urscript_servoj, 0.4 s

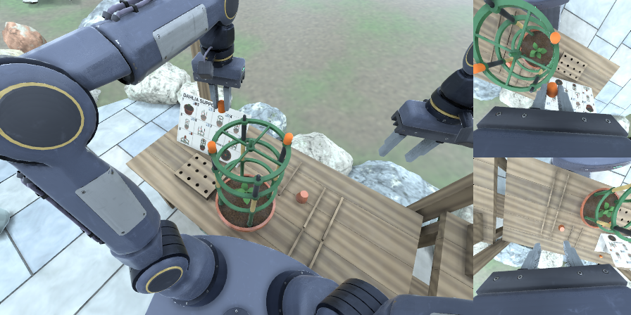R joints -42 5 -34 87 -17 91 8, 393 -258 555, 0 0 -100, 0 100 0, 46. L joints -39 15 -23 79 -14 94 17, 427 174 568, 0 0 -100, 0 100 0, 21. Torso joints 577. Base. Camera 42 20 901, 56 16 -81, 28 -96 0
servoj([-0.7270, 0.0828, -0.5948, 1.5233, -0.2979, 1.5908, 0.1332]) # right
rq_move(149) # right
servoj([-0.6843, 0.2604, -0.4017, 1.3724, -0.2358, 1.6321, 0.2897]) # left
rq_move(207) # left
set_torso([0.577])
set_base([0.000, 0.000, 0.0000])

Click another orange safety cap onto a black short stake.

servoj([-0.7283, 0.0802, -0.5941, 1.5245, -0.2987, 1.5923, 0.1346]) # right
servoj([-0.6799, 0.4301, -0.3707, 1.2474, -0.1793, 1.6049, 0.3370]) # left
rq_move(255) # left
